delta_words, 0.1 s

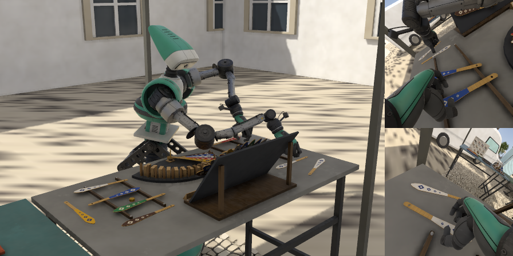R 459 725 1969, 12 99 9, 64 -1 -77, 17, tips 17 24 106, 17 70 108, 6 43 74, -9 40 66, -21 39 59. L 248 713 2183, -9 99 -10, -67 1 74, 17, tips 17 -24 107, 17 -69 108, 6 -43 74, -10 -40 66, -21 -39 59. Base. Camera 757, 0 28 96, 100 1 0

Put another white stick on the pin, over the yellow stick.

R down 7 tipaway 0t500500500i500500500m500500500r500500500l500500500 L right 1 down 6 tipaway 0 close 1t500500500i500500500m500500500r500500499l500500500 B500500500
